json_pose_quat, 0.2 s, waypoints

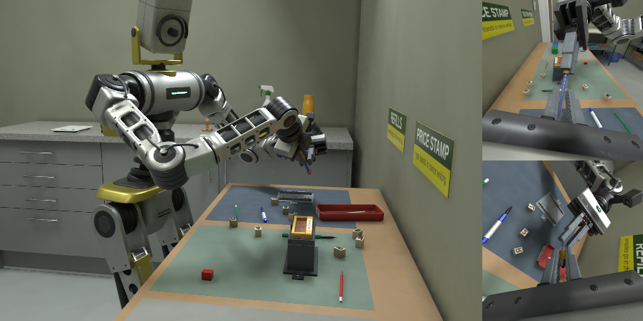R 471 58 1040, -5 79 -61, 18 61 77, 11. L 466 111 1013, 26 -93 -27, -96 -21 -20, 13. Base. Camera 885 -1071 1262, -46 87 -20, 88 47 0
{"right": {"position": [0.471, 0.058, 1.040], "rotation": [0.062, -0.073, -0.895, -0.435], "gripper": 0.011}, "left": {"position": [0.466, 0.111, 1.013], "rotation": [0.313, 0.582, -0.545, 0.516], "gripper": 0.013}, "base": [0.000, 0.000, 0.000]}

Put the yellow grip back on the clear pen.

{"right": {"position": [0.470, 0.059, 1.040], "gripper": 0.000}, "left": {"gripper": 0.000}}
